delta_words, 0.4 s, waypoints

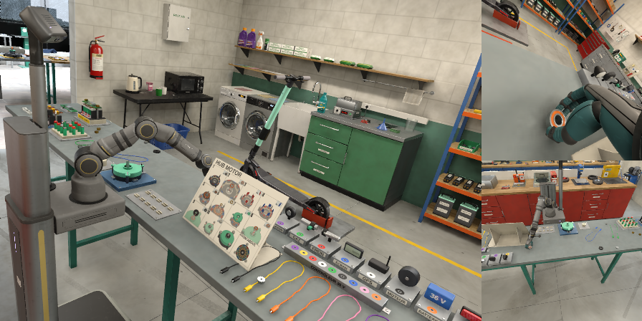R 15 752 1483, 0 100 0, 100 0 -2, 28, tips 13 19 104, 17 59 105, 3 60 105. Base. Camera 773, 5 34 94, 99 -15 0

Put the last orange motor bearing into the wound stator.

R left 10 up 120 away 4 ccw 2 close 15t502517496i500488497m500494498
